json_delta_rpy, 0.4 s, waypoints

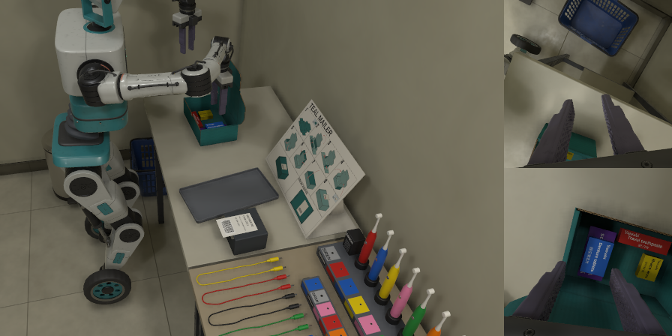R 478 -40 951, 0 0 -100, -26 97 0, 62. L 408 323 1012, 0 0 -100, 78 62 0, 39. Base. Camera 138 -1569 1997, 24 72 -65, 97 -24 9

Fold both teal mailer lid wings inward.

{"right": {"position": {"x": 2.5, "y": -31.5, "z": 30.0}, "rotation": {"roll": -0.2, "pitch": 0.2, "yaw": 17.1}, "grip": 0.44}, "left": {"position": {"x": 20.7, "y": -20.6, "z": 5.0}, "rotation": {"roll": -0.9, "pitch": -0.2, "yaw": -5.4}, "grip": 0.33}}
